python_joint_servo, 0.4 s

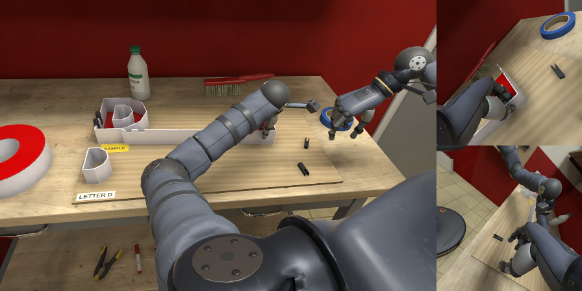R joints 53 68 -43 116 107 -78 -39, 422 -236 133, 0 1 -100, 14 99 0, 30, tips 15 16 124, 15 78 125, 6 43 74, -10 40 66, -21 39 60. L joints 61 7 -64 90 32 -83 44, 562 -85 54, 0 1 -100, -91 41 0, 0, tips 16 -41 124, 22 -54 126, 4 -52 125, -13 -50 122, -28 -52 110. Torso joints 710. Base. Camera -5 281 587, 69 -27 -67, -31 -95 6
right.servo_j([0.929, 1.190, -0.749, 2.031, 1.872, -1.354, -0.686])
right.gripper.move(0.030)
right.move_thumb(0.015, 0.016, 0.124)
right.move_index(0.015, 0.078, 0.125)
right.move_middle(0.006, 0.043, 0.074)
right.move_ring(-0.010, 0.040, 0.066)
right.move_little(-0.021, 0.039, 0.060)
left.servo_j([1.056, 0.114, -1.115, 1.574, 0.564, -1.457, 0.769])
left.gripper.move(0.000)
left.move_thumb(0.016, -0.041, 0.124)
left.move_index(0.022, -0.054, 0.126)
left.move_middle(0.004, -0.052, 0.125)
left.move_ring(-0.013, -0.050, 0.122)
left.move_little(-0.028, -0.052, 0.110)
torso.move(0.710)
base.move(0.000, 0.000, 0.000)

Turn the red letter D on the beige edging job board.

right.servo_j([0.929, 1.190, -0.748, 2.033, 1.872, -1.354, -0.685])
right.move_thumb(0.015, 0.016, 0.125)
right.move_index(0.014, 0.079, 0.125)
right.move_middle(0.006, 0.044, 0.074)
left.servo_j([1.031, 0.130, -1.125, 1.665, 0.543, -1.506, 0.813])
left.move_thumb(0.022, -0.087, 0.091)
left.move_index(0.018, -0.025, 0.108)
left.move_middle(0.005, -0.038, 0.116)
left.move_ring(-0.011, -0.042, 0.118)
left.move_little(-0.028, -0.049, 0.110)
